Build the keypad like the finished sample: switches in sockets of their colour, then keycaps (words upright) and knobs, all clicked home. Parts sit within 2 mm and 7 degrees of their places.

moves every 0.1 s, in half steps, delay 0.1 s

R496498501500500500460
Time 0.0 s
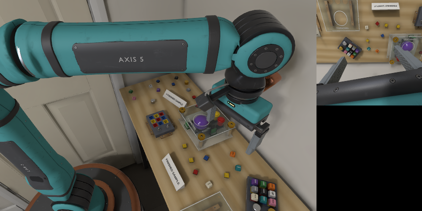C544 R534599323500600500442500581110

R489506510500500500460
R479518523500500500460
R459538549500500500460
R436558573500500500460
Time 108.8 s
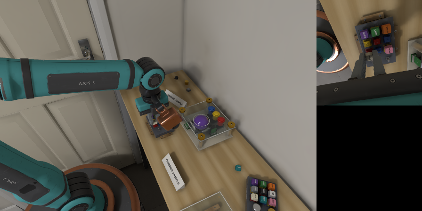C544 R483649377500600500592500539016

R498516500
R498516498
R498518498
R498520498
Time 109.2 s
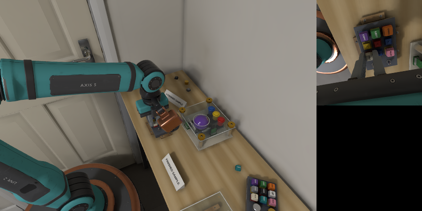C544 R483651377500600500592500539016

R498510498
R498500498
R498498498
hold
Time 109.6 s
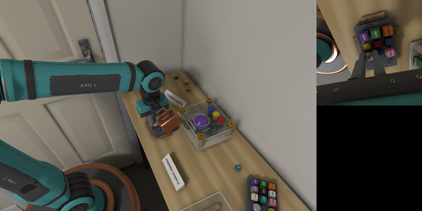C544 R483651377500600500592500539016

hold
R498498498498500500510
R498498498498500500503
hold
R500498500
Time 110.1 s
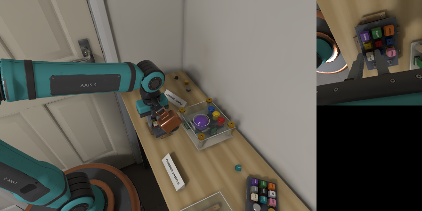C544 R483651377500600500592500539020

hold
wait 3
R498478498
R500460498
R508454487
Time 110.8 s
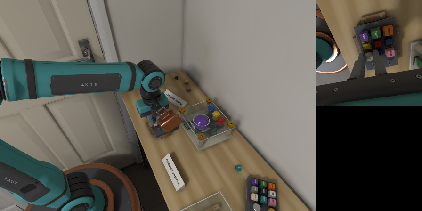C544 R483651377500600499592500539019

R520462473500504500509
R542460445500514500500
R565454423500524500500
R589452405500532500500
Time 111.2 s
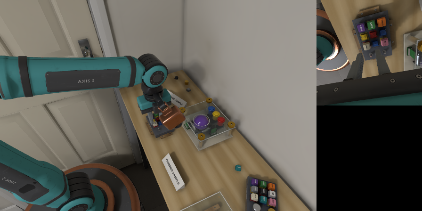C544 R487643373500600500593500537028

R606462401500534500500
R616476401500536500500
R625488406500538498500
R630500409498538498500
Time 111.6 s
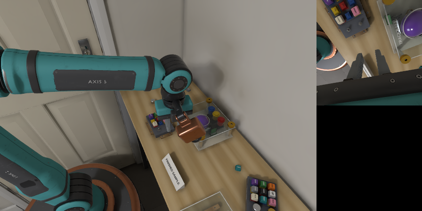C544 R502637359499600500598501520028

R633510415498538498500
R634524423498538500500
R633536431498538500500
R630548439498536498500
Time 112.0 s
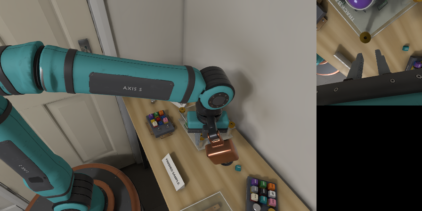C544 R528638342499600501600501493028

R620552449498532498500
R592544464500522498500
R561530478500512498500
R531514489
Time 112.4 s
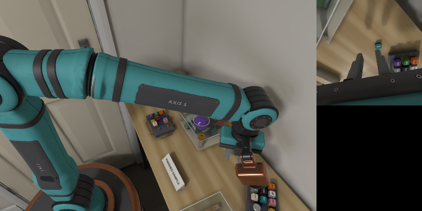C544 R550646332499600500596501474028

hold
hold
hold
hold
hold
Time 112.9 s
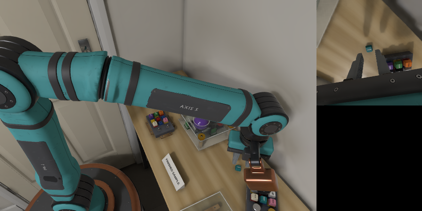C544 R554649331500600500596500472028

hold
hold
R496496503
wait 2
R498498500
hold
R498512500
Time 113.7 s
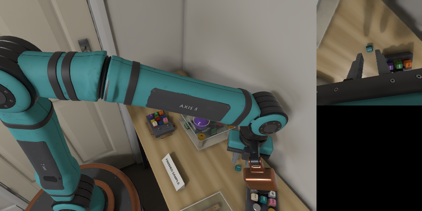C544 R554648331500600500596500472028

R498534500
R498548500
R498546500
R498528500
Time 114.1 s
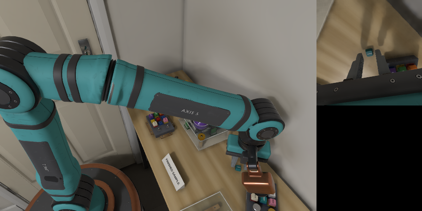C544 R554655331500600500596500472028

hold
hold
hold
R498498500500500500472
hold
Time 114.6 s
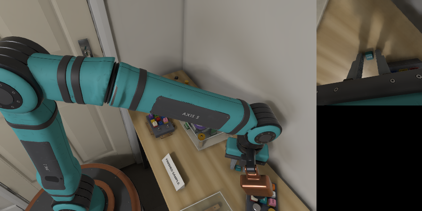C544 R554658331500600500596500472028

hold
hold
R498494500
R498482500
R494468501
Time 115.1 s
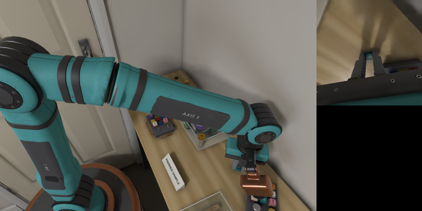C544 R554658331500600500596500472016

R480466503500496500500
R460470506500486500500
R425470512500456500500
R392464519500424500500
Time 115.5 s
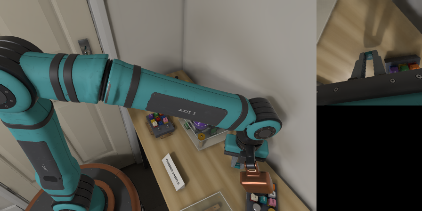C544 R551653331500600500597500475016

R367458529500398500500
R356458538500386500500
R356466551500380500500
R358474564500378500500
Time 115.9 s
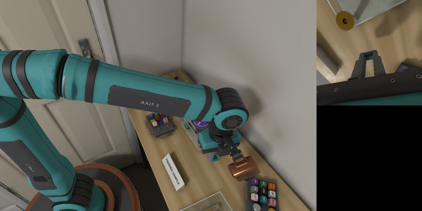C544 R530647336500600500595500530016

R364484578500378500500
R370492589500378502500
R382498603502378502500
R398504615502380502500
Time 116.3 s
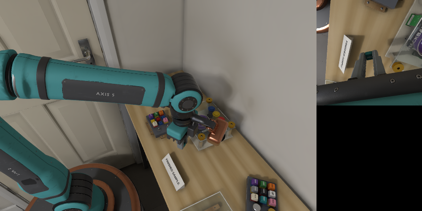C544 R505643348500600499548501588016

R422508625502386502500
R447512626502396502500
R472512606502426502500
R489510575502460502500
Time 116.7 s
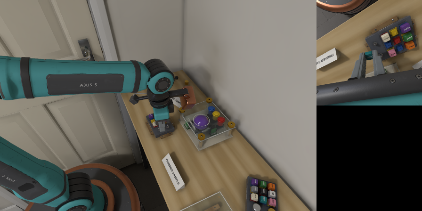C544 R490645369501600499478501598016

R498510539502486502500
R500510516
R501508504502500500500
hold
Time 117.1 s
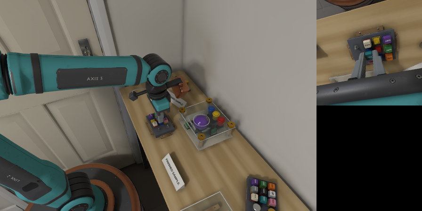C544 R488647379500600499461500592016

hold
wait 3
R500500498
hold
hold
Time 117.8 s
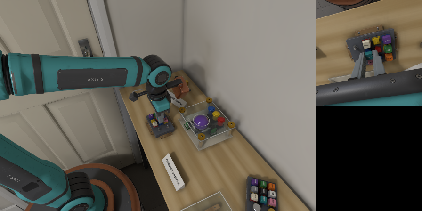C544 R489648379500600500461500592016

hold
R498504500
R500510500
R500516500
R500516498
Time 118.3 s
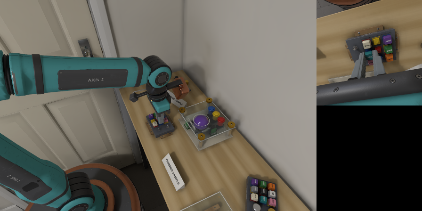C544 R489649379500600500461500592016

R498516498
R498516498
R498520498
R498522498
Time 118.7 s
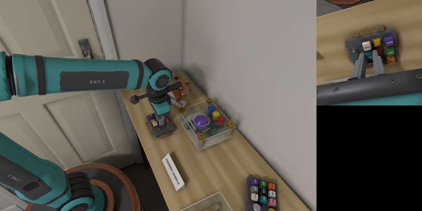C544 R489651379500600500461500592016

R498512498
R498500498
R498496498
hold
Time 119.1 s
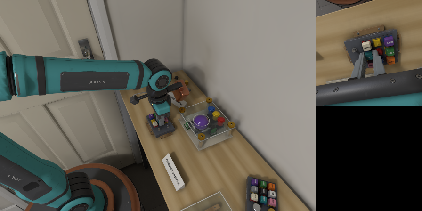C544 R489651379500600500461500592016

hold
R498496498500500500510
R498496498500500500503
hold
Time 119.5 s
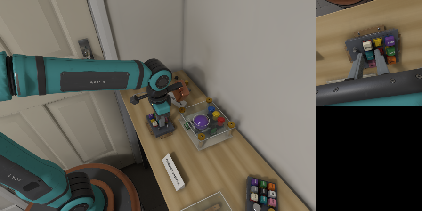C544 R489651379500600500461500592024

hold
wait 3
R498480500
R498462502
R495460517500506500500
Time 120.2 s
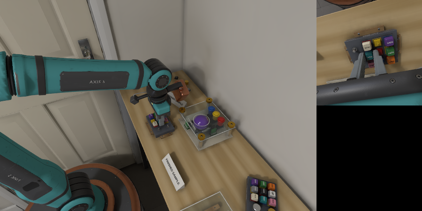C544 R489651379500600500461500592019

R492472540498518502509
R486482577499546506500
R480484608498576510500
R476484631500598514500
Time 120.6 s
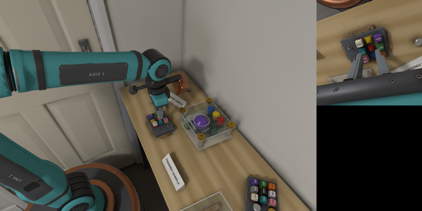C544 R488645386499600499471500596028

R473488642502606516500
R472494648506610515500
R471500652508614515500
R473506650510614515500
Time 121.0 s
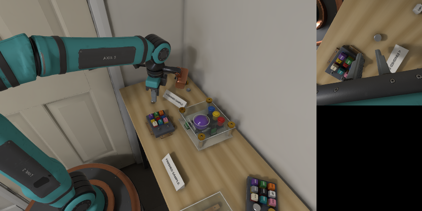C544 R483643410491600503534500594028

R474510644512608512500
R478512617511584508500
R483510586507552505500
R491506546504524501500
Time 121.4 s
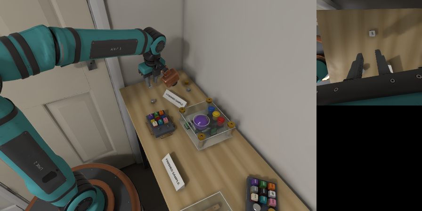C544 R478645436490598515584500554028

hold
R500498502
hold
hold
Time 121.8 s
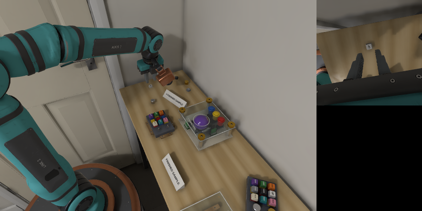C544 R477646442491598518590500544028

hold
hold
hold
R499496496
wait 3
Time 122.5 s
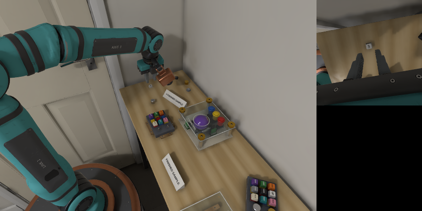C544 R477646442491598518589500545028

R495518505
R492538511
R490552516500498500500
R492550515
R494538511
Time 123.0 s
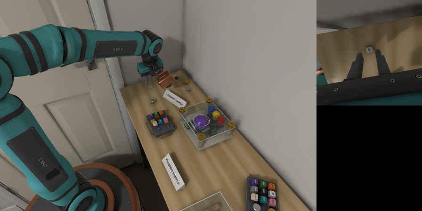C544 R476651443491598518589500545028

R495526507500498500500
R496512503
hold
hold
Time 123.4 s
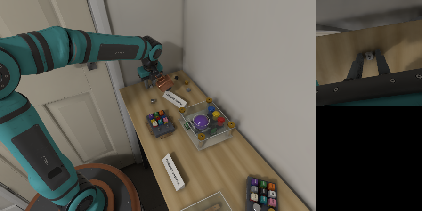C544 R475657445491598518589500546028

hold
R500498498502500500472
hold
hold
hold
